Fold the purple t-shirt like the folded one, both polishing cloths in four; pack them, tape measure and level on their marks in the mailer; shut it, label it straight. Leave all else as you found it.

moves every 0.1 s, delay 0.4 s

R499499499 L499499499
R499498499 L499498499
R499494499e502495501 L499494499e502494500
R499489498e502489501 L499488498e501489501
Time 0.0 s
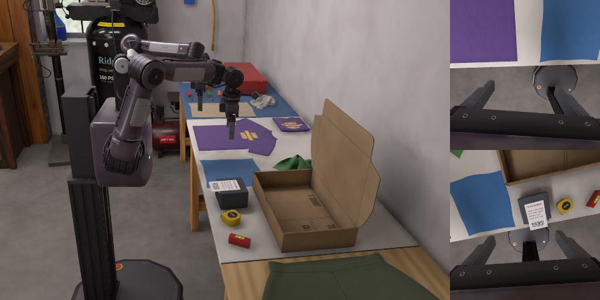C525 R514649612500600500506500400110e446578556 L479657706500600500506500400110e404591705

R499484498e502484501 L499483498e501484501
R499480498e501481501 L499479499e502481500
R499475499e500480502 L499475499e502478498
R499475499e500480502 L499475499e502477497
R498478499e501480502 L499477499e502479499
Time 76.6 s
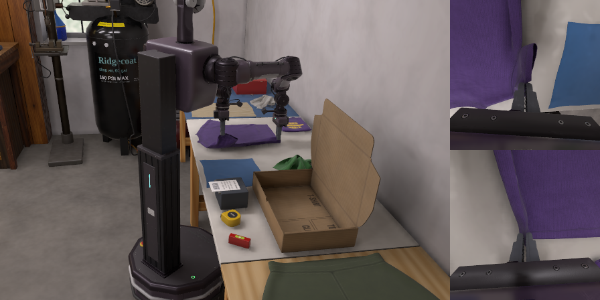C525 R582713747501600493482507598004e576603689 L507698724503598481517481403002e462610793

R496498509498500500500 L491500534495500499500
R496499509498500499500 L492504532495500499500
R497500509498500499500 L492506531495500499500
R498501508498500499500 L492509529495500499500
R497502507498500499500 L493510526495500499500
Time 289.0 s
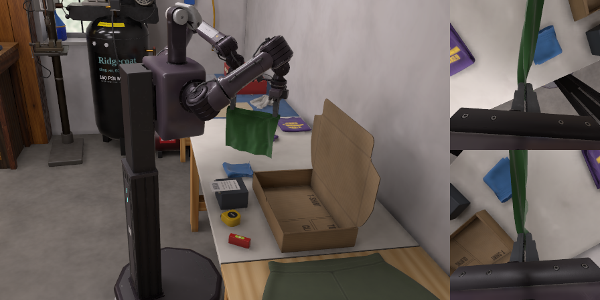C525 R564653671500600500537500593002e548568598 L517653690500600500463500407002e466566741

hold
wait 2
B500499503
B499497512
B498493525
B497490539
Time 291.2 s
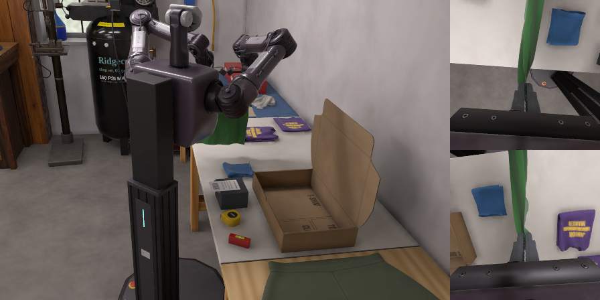C525 R533653706500600500482500598002e558568637 L483653697500600500518500402002e412566713

hold
hold
hold
hold
hold
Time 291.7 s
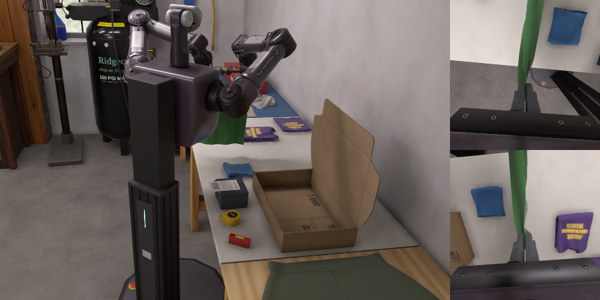C525 R532653707500600500482500598002e558568637 L483653697500600500519500402002e411566713

hold
hold
hold
hold
hold
hold
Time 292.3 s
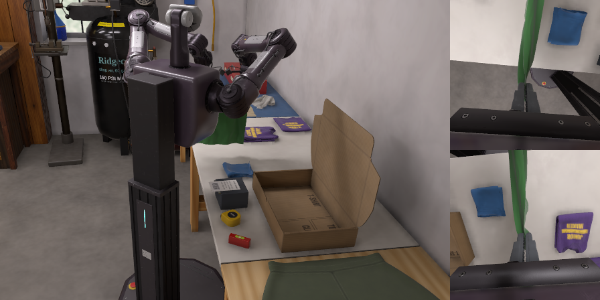C525 R532653706500600500482500598002e558568637 L483653697500600500519500402002e411566713

hold
R500503497 L499503497
R500507495 L499507495
R500512494 L499512494
R500516493 L499516493
R500518493500501500500 L498518493500501500500
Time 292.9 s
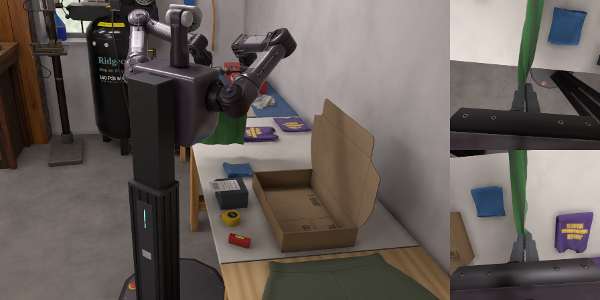C525 R532653706500600500482500598002e558568637 L483654697500600500519500402002e411566713

R500518495 L498518495
R500516499 L498516499
R499514503 L498515502
R499514506501500499500 L498514506
R499515508 L497514508e502504503
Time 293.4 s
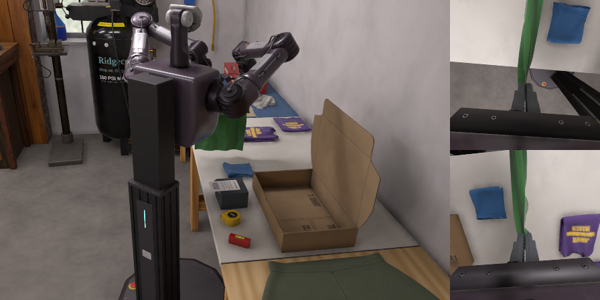C525 R532662703500600499483500598002e562572637 L482662695500600500517500402002e414569716

R498514510 L496514511
R497514512 L496515513
R496515516 L495516515
R496515518 L495515518
R496515519 L494515520
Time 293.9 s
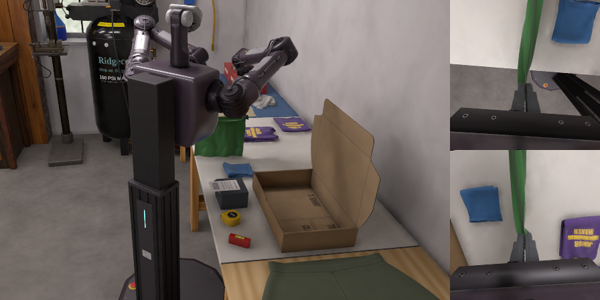C525 R531671707500600500483500598002e560577642 L481671699500600500518500402002e415573718

R495515520 L494515520
R496515519 L494515519
R496514518 L495515519
R496515517 L495515518
R497516517 L495516518e498516506
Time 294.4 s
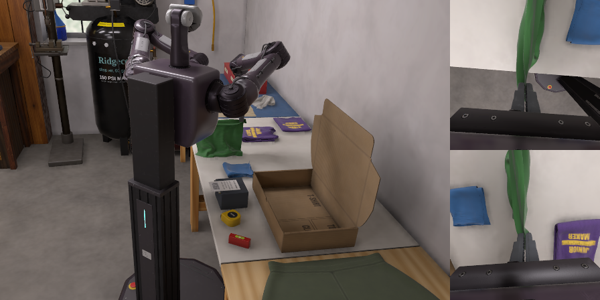C525 R529680718500600500483500598002e554583652 L479680709500600499518499402002e413578721

R497516517 L495517519e497519507
R496516518 L495517519
R496515517 L495515518
R497514514 L496514515e501512504
R499510509e485521508 L497510511e500513504
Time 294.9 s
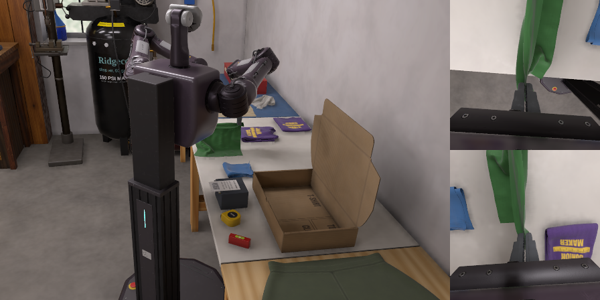C525 R528689729500600500483500598002e545592660 L478689720500600499517499402002e411585723

R499505505e489517505 L498506507e499511503
R500502501 Le500507502
L499500500
hold
hold
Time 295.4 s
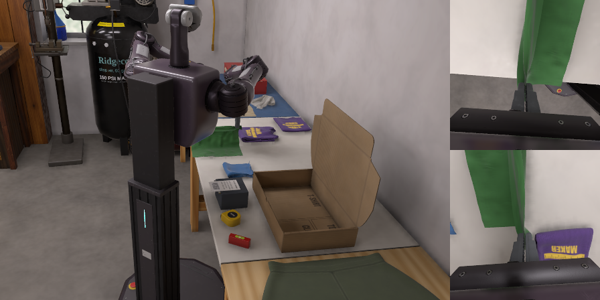C525 R526695737500600500483500598002e537601665 L476696727500600499517499402002e411591725

hold
R501501495 L500501496
R500504492 L500503492
R501506489 L500505489
R501507486 L500507487
R501509485 L500509486
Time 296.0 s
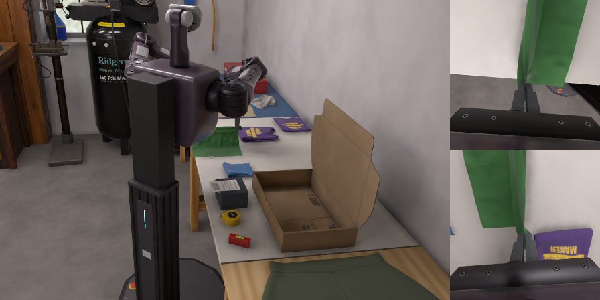C525 R526696737500600500483500598002e537601665 L476696728500600500518500402002e410592725

R501510485 L500510486
R502511485 L500512486
R502512485 L501513486
R501513485 L501513486
R502514486 L501512486
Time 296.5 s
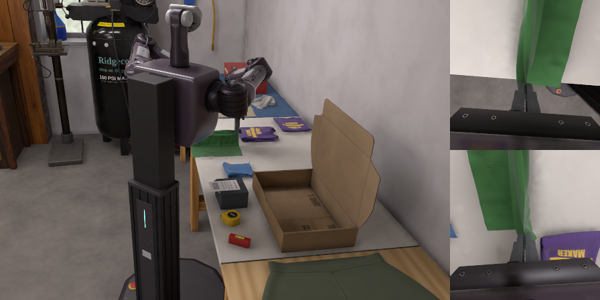C525 R526700731500600500483500598002e543601662 L476700722500600500518500402002e412595726

R502514487 L501513487e504516503
R502513487 L501514488e504518503
R503514487 L501514488
R503515487 L502514488
R503514489 L502514489
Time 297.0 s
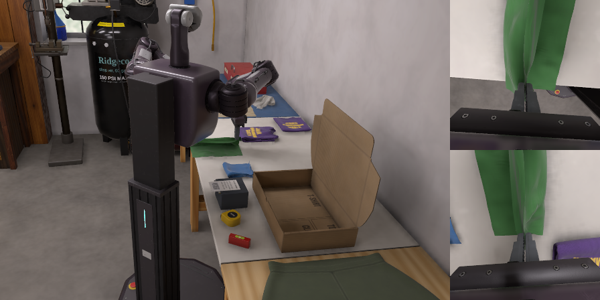C525 R526708724500600500483500598002e549604660 L476707715500600500518500402002e415600728

R502512490 L501512490
R502508492 L500509493
R501505495 L500506495
R501502497
hold
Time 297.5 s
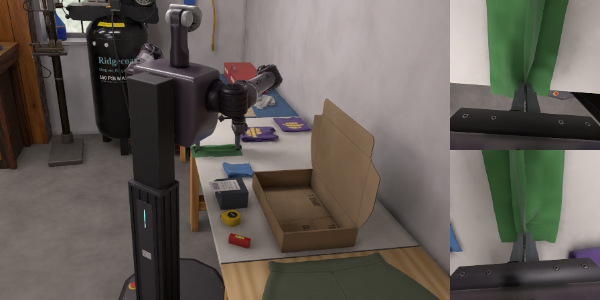C525 R527716718500600500483500598002e553608658 L477716709500600500518500402002e418606728

hold
R500496502
R500491506
R499486510
R498483513
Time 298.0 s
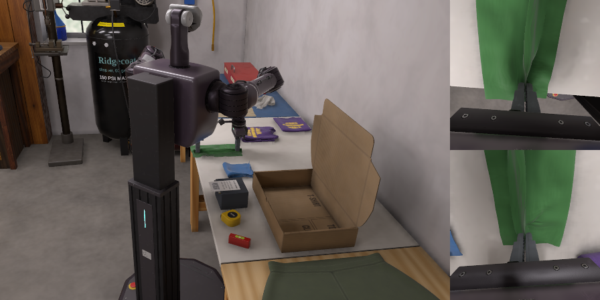C525 R527718716500600500483500598002e553609658 L477718708500600500518500402002e419607728

R499483514
R499486514
R499490514 L499500498
R500493514
R501495511 L498500497500500501500
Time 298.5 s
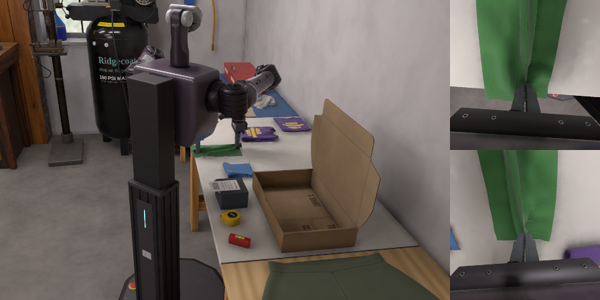C525 R526711722500600500482500598002e550606660 L477718708501600500518500402002e419607728

R502496508
R503500502
R505504497
R506508492
R505512488
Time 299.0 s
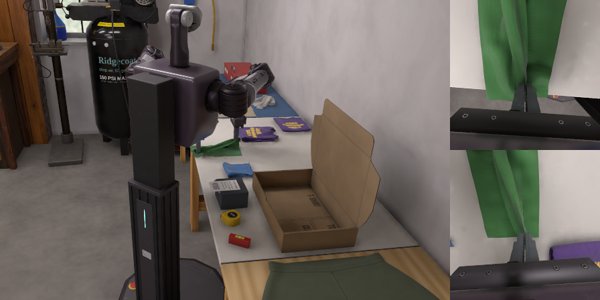C525 R525708729499600499482500598002e543606663 L478718708502600501518500402003e419607728

R504513487 L497501497
R504513487
R503511489
R502507492
R501503495
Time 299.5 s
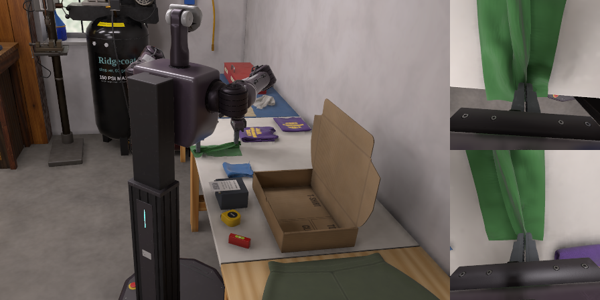C525 R526714725500600500482500598002e547609661 L477718708501600500518500402002e419607728

R501501498
hold
hold
R500500500500500500510
R500500502499500500513 L499500498
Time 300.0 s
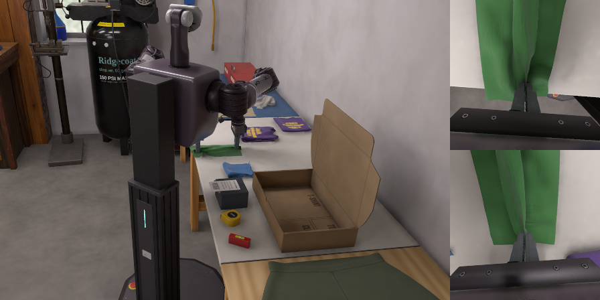C525 R526717721500600500483500598002e549610660 L477718708500600500518500402002e419607728

R500501502 L499502498499500500500
R500502502 L499503498
R501503501500500499500 L500502498
R499503499 L501502499
R500503498 L501502499499500500500
R500502498500500500508 L500501499499500500510
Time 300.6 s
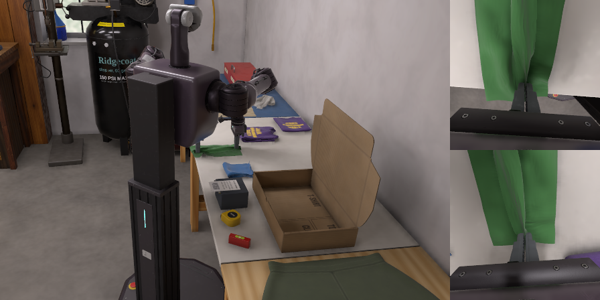C525 R526718723500600499483501599012e547611661 L477719708500600499518499402003e419608728

R500501497 L501500498500500500506
R501501495500500500508 L501500496500500500510
R501501493 L501500495
R501501493500500501508 L501500495500500500516
R501501493 L501500495
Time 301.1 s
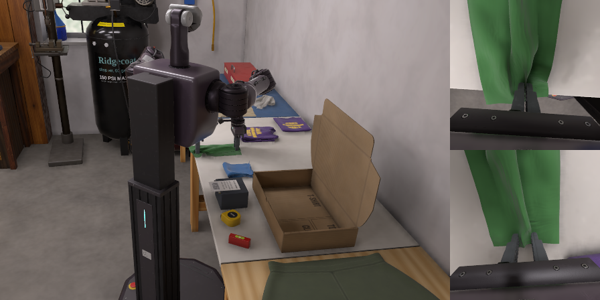C525 R526719723501600499483501598023e546612662 L477720708500600498517498402002e419609728

R502501494500500500508 L501500495500500500515
R502501493e500497500 L501500496
R501501493499500500508e499498501 L501500496500500500506
R501501493 L501500495
R501500493500500500508 L501499495500500500506
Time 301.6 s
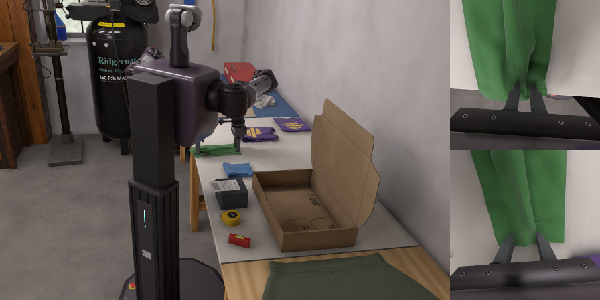C525 R527720721500600499483501599046e549612660 L477720706501600498517498402024e420609728

R501501493 L501500495
R501501494499500500509 L501500495500500500507
R501500493 L501500495
R501501494 L501500496
L501500497500500500497
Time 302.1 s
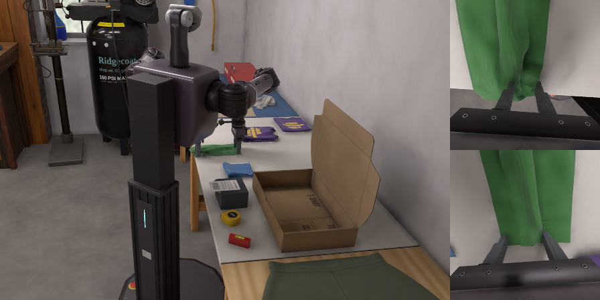C525 R527719718501600499483501599064e551610659 L477720704501600498518498402038e420609728

hold
L500500498500500500496
L500500498500500500509
hold
hold
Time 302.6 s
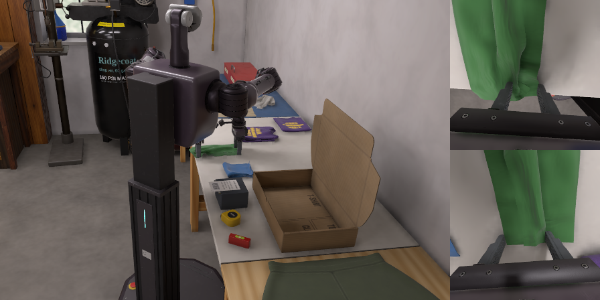C525 R527719717501600499483501599073e552610659 L478720702501600498517498402045e421610728

hold
hold
hold
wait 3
R500496497500500500500 L501495500
R499490497 L502489501e502492500
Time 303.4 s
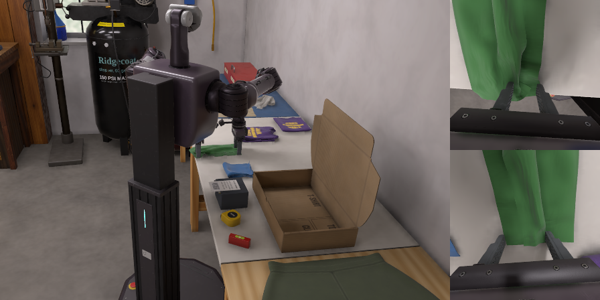C525 R527719717501600499483501599073e552610659 L478720702501600498517498402044e421610728

R498483497 L503482501e502488499
R497478497 L503478502501500501500
R497475497501500500500 L502476502501500501500
R497474498 L503475502
R498482498 L502481501501500500500
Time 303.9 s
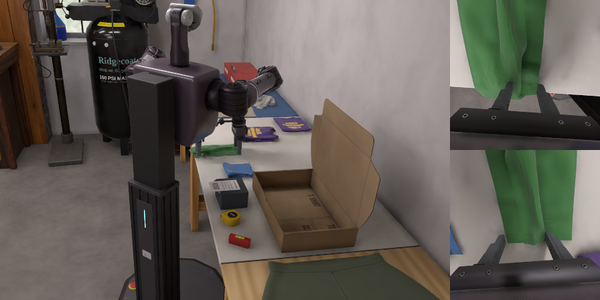C525 R527716716501600499483501598073e553607658 L479715703501600498518498402044e421606728

R498488499 L501488501
R500494498 L501494500
R501497499
hold
hold
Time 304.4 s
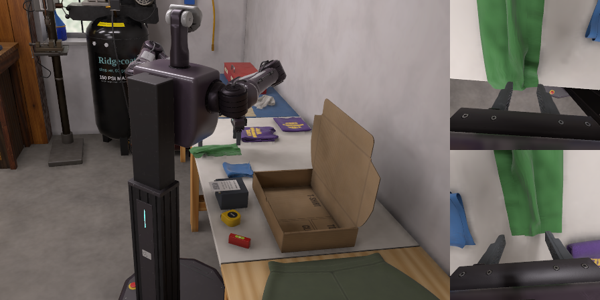C525 R525705716501600500483500598073e555601656 L480705704500600500518500402044e419601728

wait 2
R500503501500500501467 L499503500500500500507
R500507503 L498507502
R500512506 L496512504500501500500
R499516509 L494516506
R499518510 L494517507e499505501
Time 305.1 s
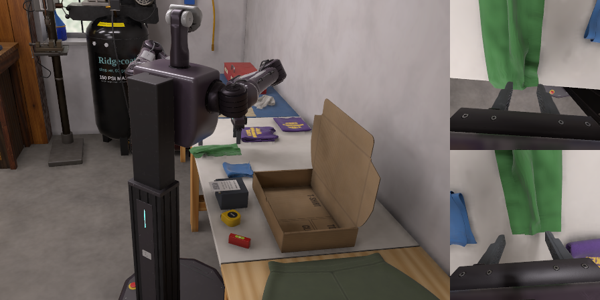C525 R525704716500600500483500598073e555601656 L480704704500600500518500402044e419601728

R499517509 L494516506e502506500
R501513507 L496513504
R501509504 L497509502500501500500
R500505502 L499506501
R500505499 L500505499
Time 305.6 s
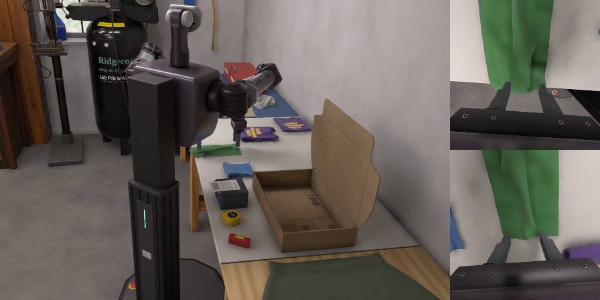C525 R525712721500600499483500598040e549608660 L477712708500600500517500401051e418604728

R501506498 L501506498
R501508498 L500508499
R500507499 L500507499
R500505499 L500505499
hold
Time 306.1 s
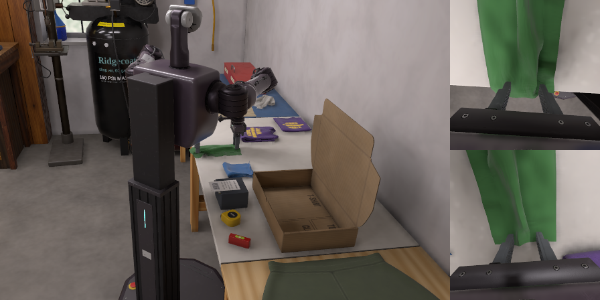C525 R526717723500600500483500598040e547611661 L476717709500600500516500401051e418607728

hold
hold
R500502498500500500503 L500502499501500500503
hold
R500502498500500500507 L500502499500500500506
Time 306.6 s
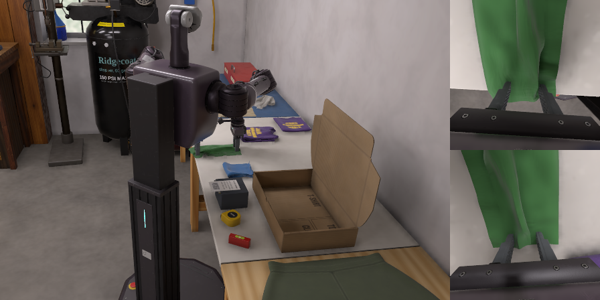C525 R526720723500600500483500598040e547613661 L476720709500600500516500401051e419608728

R501502497 L500502498
R501502496500500500505 L500502497501499500503
R501502495
R501502495500500500505e499499501 L500502496500500501503
R501502495 L500502496
R501502495500500500504 L500502496500500500504
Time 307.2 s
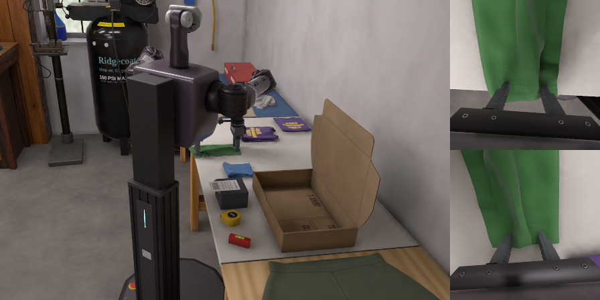C525 R526720723500600500483500598050e547612661 L476720709501600500516500401059e418608728

R501502494
R501502494499500501505 L500501497501500500503
R501502495 L500501496
R501502495500500500504 L500502496500500500503
R501502495 L500502497
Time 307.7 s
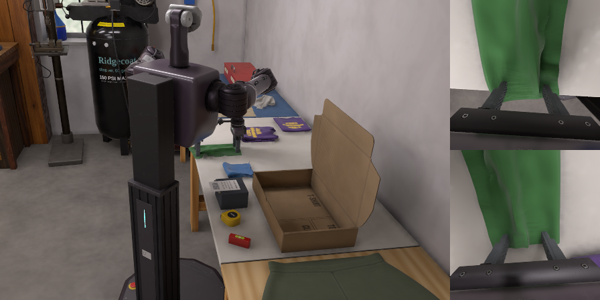C525 R526720722501600501483499598058e548611661 L476720708500600499516499401065e419608728

R501502495500500500505 L500501497501500500503
R501502495
R501502495 L500502497500500501500
R501502495 L500502496
hold
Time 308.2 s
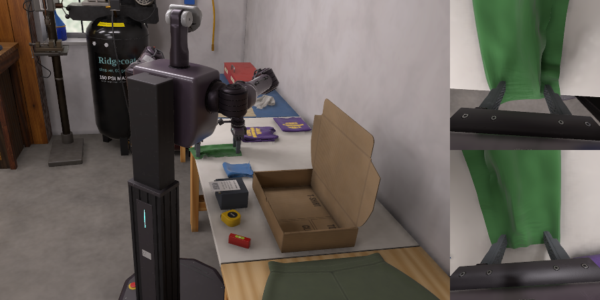C525 R526720721500600500482500598071e549611660 L476720708501600500516500401072e419608728

hold
R500501497 L500500498
R500497497 L500496498
R501491497 L500491498
R501483498 L500483499
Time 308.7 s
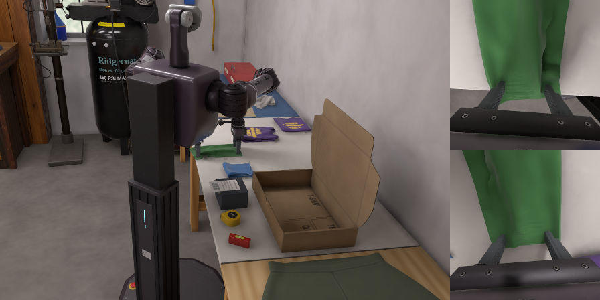C525 R526720720500600500482500598071e550611660 L477720707500600500516500401073e420609728

R500477498 L500478498
R499476498 L500476499
R500477499 L500477498e498486498
R501482498 L500483499
R500488498 L500489499
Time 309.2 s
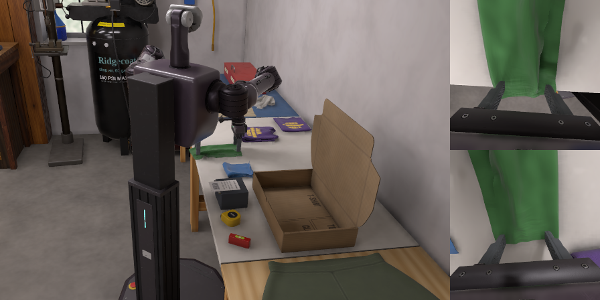C525 R526713719500600500482500598071e552606659 L477714707500600500516500401073e418605728

L501494499
hold
R501500499 L500499499
hold
L500500498500501500475
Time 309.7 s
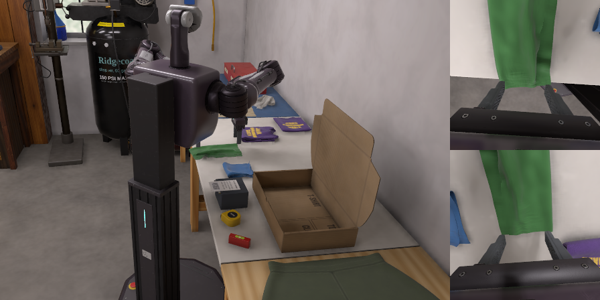C525 R526705719500600500482500598071e553602657 L477705707500600500516500401073e416600728

L502503498500506500500
L503507497500510500500
L504511496499511500500
L505514496499511500500
L505516495500512500500
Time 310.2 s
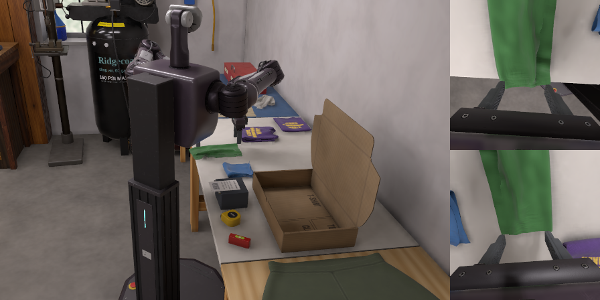C525 R526705719500600500482500598071e553602657 L477706706500600500512500401073e416601728

R500499498 L504515495500512500500
L504511496499512500500
L503507497499510500500
L501505498500506500500
L500505498e505502500
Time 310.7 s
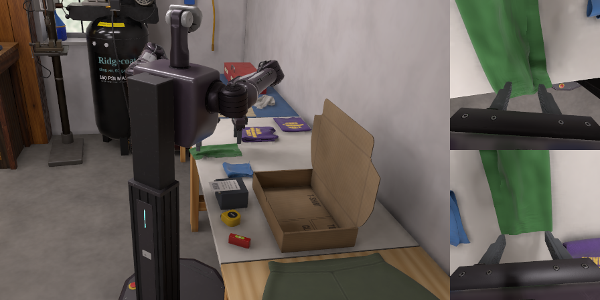C525 R526705719500600500482500598071e553602657 L479714705499600498490498401048e422604728

L500507498e505503500
L500508499e504505500
L500507499e503505500
Re497498502 L500504499e502503500
hold
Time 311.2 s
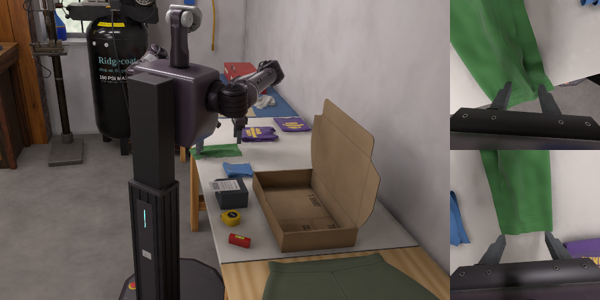C525 R526705719500600500482500598071e553602657 L480718704499600498480498402048e424606728

hold
L500501499
hold
L500501499500500500504
hold
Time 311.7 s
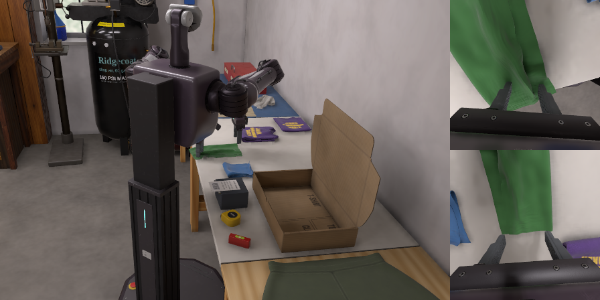C525 R526705719500600500483500598071e553601658 L480720704499600498480498402048e425607728

L500501498499500500506
hold
L499501498500500500504
L499501497
L499501496499500500503
L499501496
L499501496500500500503
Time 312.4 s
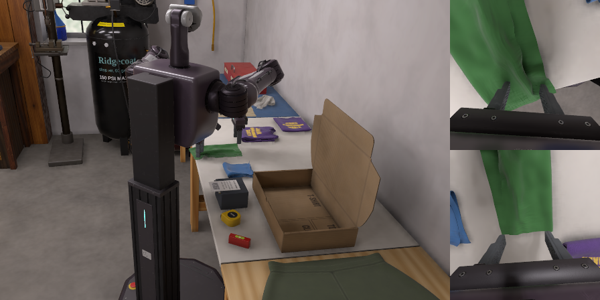C525 R526705719500600500482500598071e553601658 L480720704500600498480498402057e425607728

L499501496
L499501497499500501503
L499501496
L499501496499500500503
L499501496
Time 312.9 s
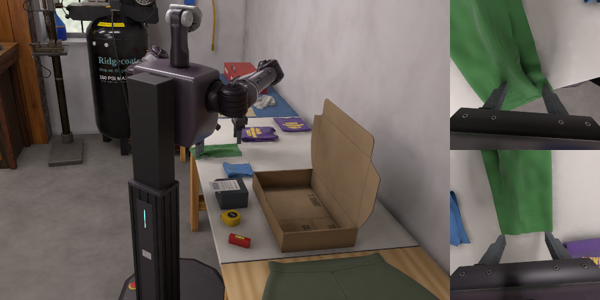C525 R526705719500600500482500598071e553601658 L480720703500600499480499402063e425607728

L499501497500500500503
L499501496
L499501496
L499501496
L499501496
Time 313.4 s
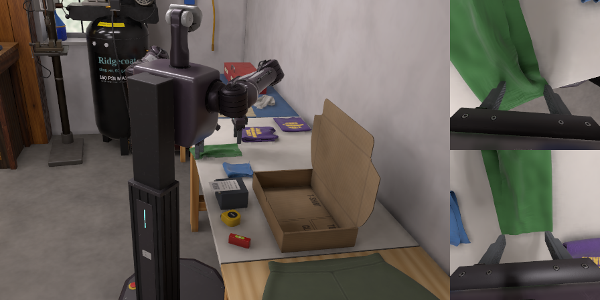C525 R526705719500600500482500598071e553601658 L479720702500600498480498402072e425607728

hold
hold
hold
L499497497
L499493497
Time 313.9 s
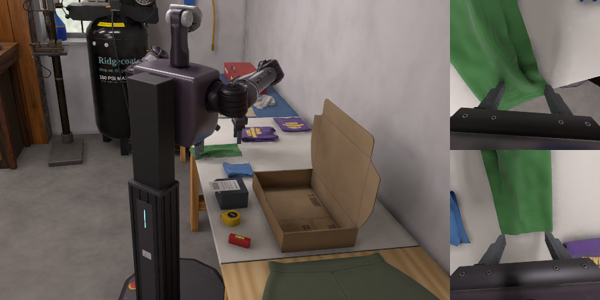C525 R526705719500600500482500598071e553601658 L479720701500600499480499402072e425608728

L500489498
L501486499500499500497
L502484501500494500500
L504484503500488500500
L506485505501486500500e502492499
L507484507502486500493
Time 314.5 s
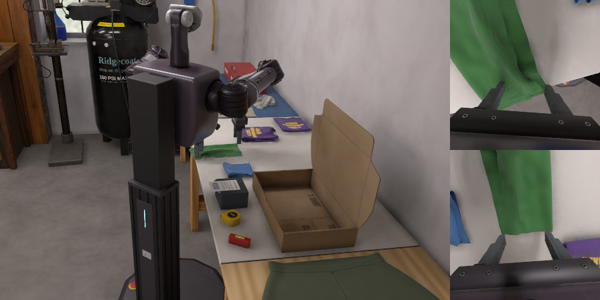C525 R526705719500600500482500598071e553601658 L479717701500600498480498402072e424605728

L506487506501486501500
L505491504501487500500
L503496501501492500500
hold
hold
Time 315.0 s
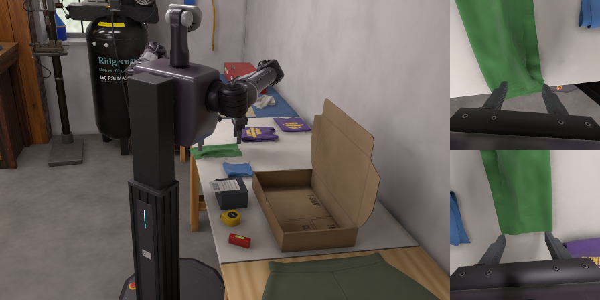C525 R526705719500600500482500598071e553601658 L482708704500600499503499400062e423602728

L500499499
R500500499
R500502499 L500501499500499500500
R499505499 L499504500500499500497
R498509499 L499508502500499500500
R497513500 L498511502500498500500
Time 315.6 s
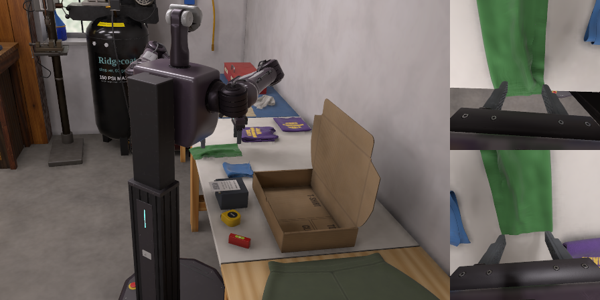C525 R526705719500600500482500598071e553601658 L483707705500600500512500401062e423602728

R498515500 L498513502500498500500
R498515499 L498514503500498500500
R498514499 L499513502500498500497
R499513500 L499512500
R500511499 L499511499501499500500
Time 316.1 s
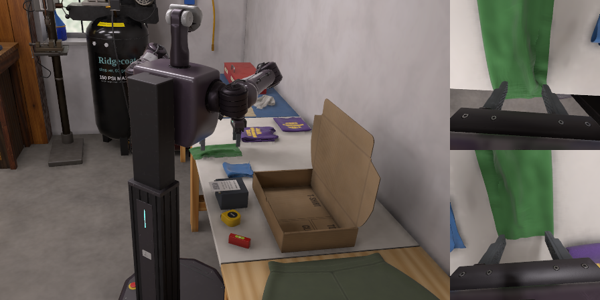C525 R525711720500600500482500598071e551605659 L482712706500600500515500401059e423605728

R500510498 L500510499
R500508498 L501507499
R500505499 L500505499e504502500
R500502499 Le503500500
R500501498500500500497
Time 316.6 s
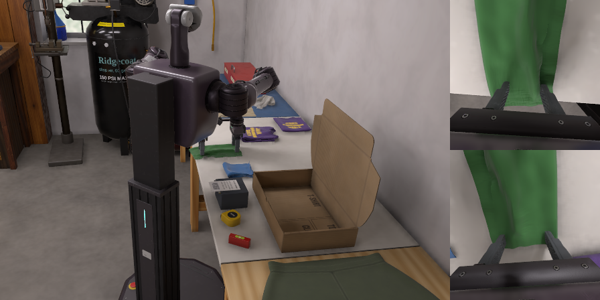C525 R525719720500600500483500598071e549610660 L482719707500600500518500402056e424609728

R500501499500500500496 L499501499500502500500
R500501499500500500509 L498501500500504500500
L497501500500504500500
R500501498 L496501500500504500500
L496501500501504500500
